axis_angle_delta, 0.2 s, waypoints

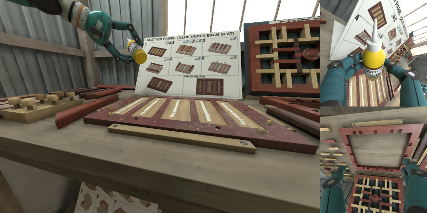R 370 -371 203, 29 -17 -94, 2 98 -17, 126, tips 0 -75 146, 12 74 147, -12 74 147. L 569 212 173, 62 -67 -42, -17 -63 75, 39, tips 0 28 145, 12 -28 146, -12 -29 146. Base. Head 14 17. Camera 181 23 93, 93 23 -30, 25 -97 0

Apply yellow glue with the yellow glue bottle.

right position: 0.0 0.0 0.0; rotation: 1.00 0.00 -0.07 0.3; index: 0.0 0.0 0.0; middle: 0.0 0.0 0.0
left position: 8.8 7.1 -2.3; rotation: 0.70 -0.70 -0.12 35.4; gripper: 2.5; thumb: 0.0 -1.0 -0.2; index: 0.0 0.8 -0.2; middle: 0.0 0.8 -0.2
base: 0.0 0.0 0.0
head: 0.4 -0.1
